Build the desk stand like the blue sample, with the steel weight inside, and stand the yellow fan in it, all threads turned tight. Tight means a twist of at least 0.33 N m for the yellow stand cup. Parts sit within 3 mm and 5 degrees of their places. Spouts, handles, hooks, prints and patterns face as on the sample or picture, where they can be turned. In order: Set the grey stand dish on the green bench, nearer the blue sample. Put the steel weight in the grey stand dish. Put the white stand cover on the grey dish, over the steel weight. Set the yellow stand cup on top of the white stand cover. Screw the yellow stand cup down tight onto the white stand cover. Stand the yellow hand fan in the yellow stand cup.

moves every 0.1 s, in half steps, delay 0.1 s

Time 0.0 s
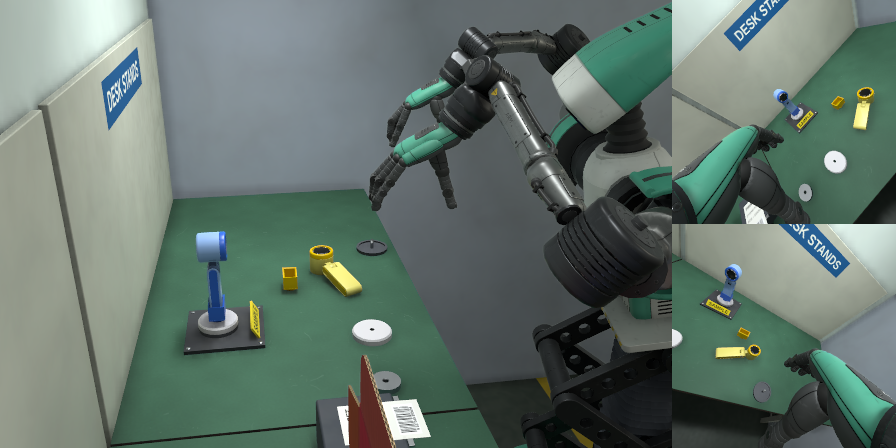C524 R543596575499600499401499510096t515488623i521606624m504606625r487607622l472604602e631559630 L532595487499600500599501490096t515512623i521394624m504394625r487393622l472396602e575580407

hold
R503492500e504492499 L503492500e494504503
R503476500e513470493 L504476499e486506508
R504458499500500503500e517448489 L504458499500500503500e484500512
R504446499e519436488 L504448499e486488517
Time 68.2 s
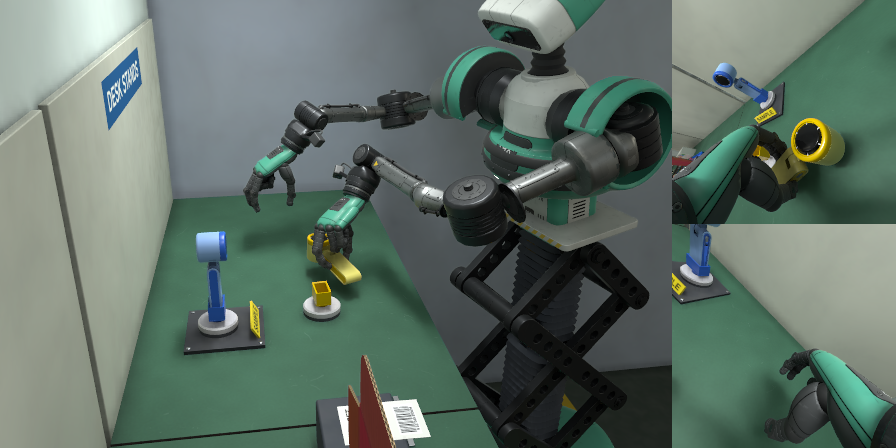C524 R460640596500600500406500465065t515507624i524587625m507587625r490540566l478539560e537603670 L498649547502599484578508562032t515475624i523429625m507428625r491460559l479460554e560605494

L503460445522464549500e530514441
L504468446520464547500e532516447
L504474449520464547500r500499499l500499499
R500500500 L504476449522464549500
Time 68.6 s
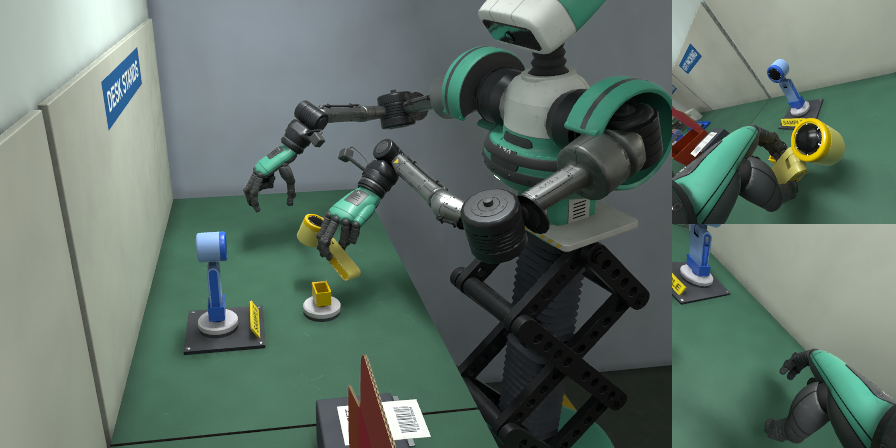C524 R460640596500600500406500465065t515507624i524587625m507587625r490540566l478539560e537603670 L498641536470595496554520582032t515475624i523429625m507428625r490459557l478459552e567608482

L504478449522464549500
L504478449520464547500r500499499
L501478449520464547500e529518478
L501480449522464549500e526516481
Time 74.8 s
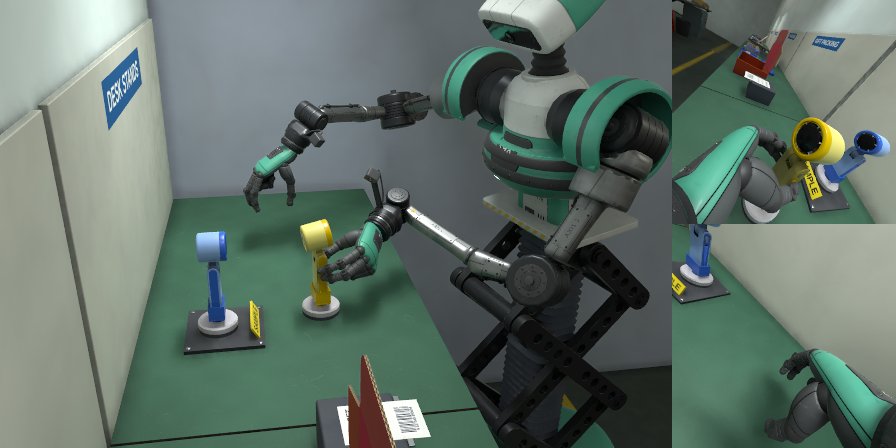C524 R460640596500600500406500465065t515507624i524587625m507587625r490540566l478539560e537603670 L492642521410538478475497597037t516479624i523427625m506427625r490457556l478458551e591642504

Lt500501500i500497500m500497500
Lt500508500i500493500m500493500r500501502l500501501
Lt499513500i500490501m500490501r500503503l500501503
Lt499510500i500493501m500493501r500502506l500501503
Lt499504500i500497500m500497500r500501504l501502504
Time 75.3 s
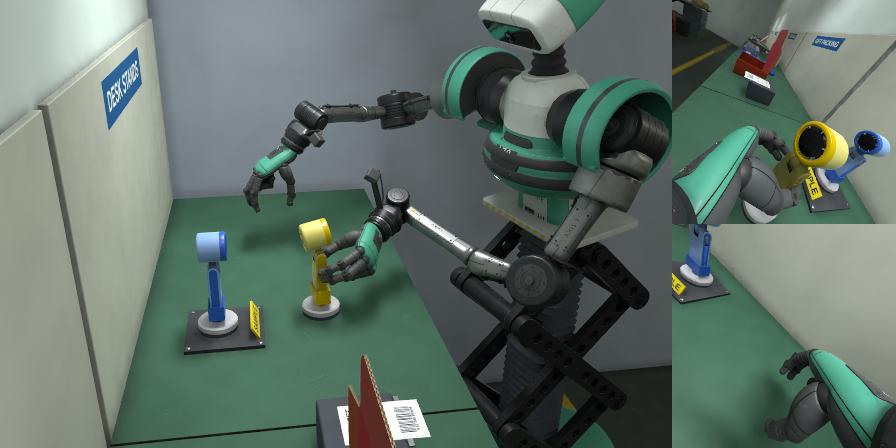C524 R460640596500600500406500465065t515507624i524587625m507587625r490540566l478539560e537603670 L492642521410538478475497597055t515488624i523418626m506419625r490459558l478459553e591642504

Ll501501505
Lt500499500r500500502
L503498500r500500502
L508496500r500500502l500500502
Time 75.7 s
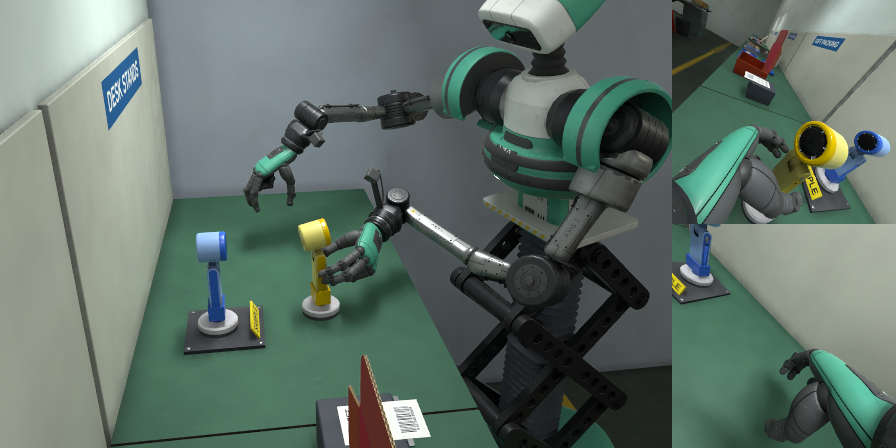C524 R460640596500600500406500465065t515507624i524587625m507587625r490540566l478539560e537603670 L492642521410538478475497597058t515490624i523417625m506417625r490460562l479461558e591642503

L518492505r500500502
L532486508r500500502e523512506
L544482508r500500502e535518511
L548482498e540518501
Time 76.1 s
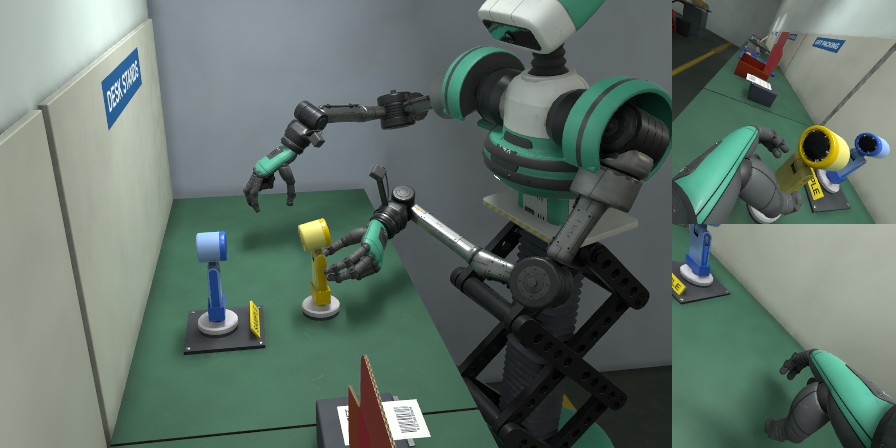C524 R460640596500600500406500465065t515507624i524587625m507587625r490540566l478539560e537603670 L497640522410538478475497597057t515490624i523417625m506417625r490460565l479461560e596644504

L546482484e543516495
L537488473e543514492
L526492469499500501500e536510488
L517496478e522504485
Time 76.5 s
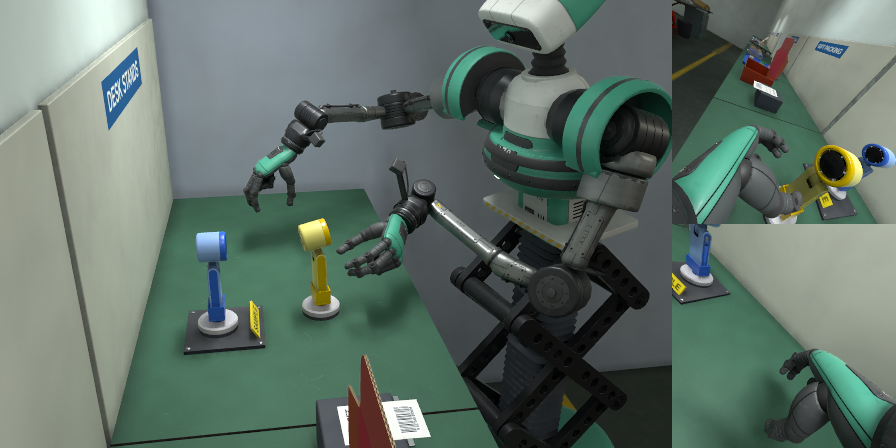C524 R460640596500600500406500465065t515507624i524587625m507587625r490540566l478539560e537603670 L506637519410538478475497597057t515490624i523417625m506417625r490460566l479461560e604647502

L509498486
L504500493
hold
hold
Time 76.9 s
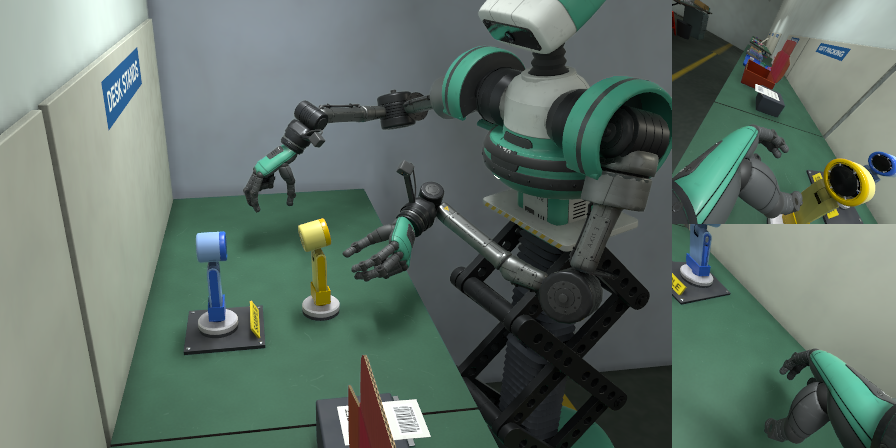C524 R460640596500600500406500465065t515507624i524587625m507587625r490540566l478539560e537603670 L508637516410538478475497597057t515490624i523417625m506417625r490460566l479461560e606647501

hold
hold
hold
L500498500
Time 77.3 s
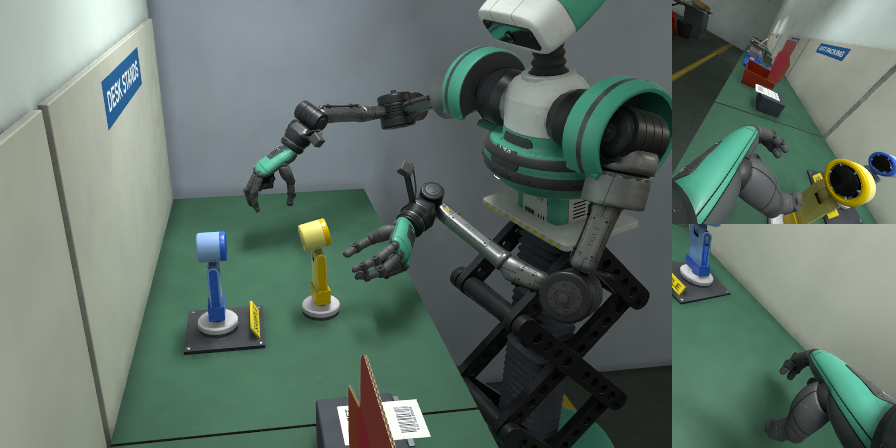C524 R460640596500600500406500465065t515507624i524587625m507587625r490540566l478539560e537603670 L508637516410538478475497597057t515490624i523417625m506417625r490460566l479461560e606647501

hold
hold
hold
hold
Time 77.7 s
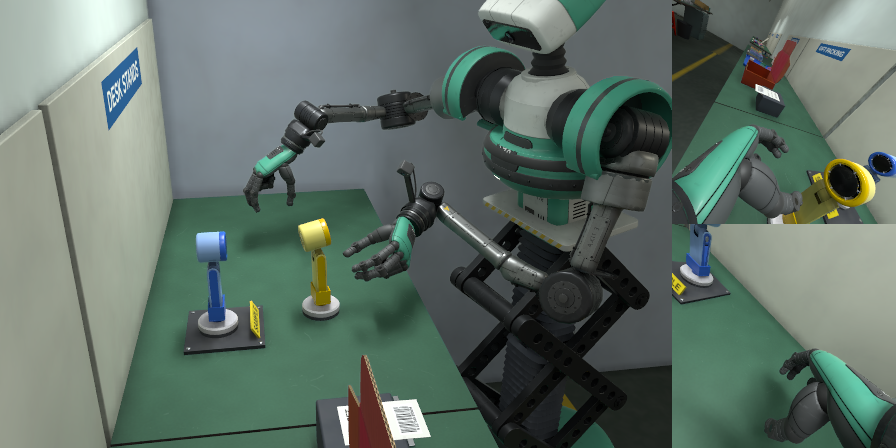C524 R460640596500600500406500465065t515507624i524587625m507587625r490540566l478539560e537603670 L508637516410538478475497597057t515490624i523417625m506417625r490460566l479461560e606647501

done
